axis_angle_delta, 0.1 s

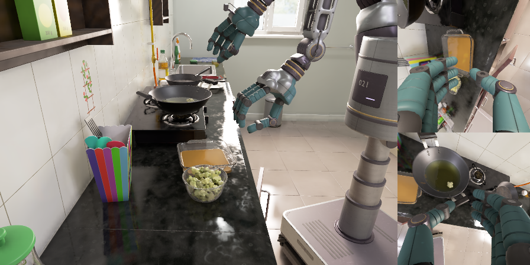R 731 -334 388, 52 -31 -80, -9 -95 31, 49, tips 0 -40 232, 37 38 235, 0 38 235, -37 37 235. L 738 2 175, 61 -10 -78, -77 11 -62, 33, tips 0 32 232, 37 -30 235, 0 -29 234, -37 -29 235. Camera 1226 914 579, -28 -87 -40, -95 30 1

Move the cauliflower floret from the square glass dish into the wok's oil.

done
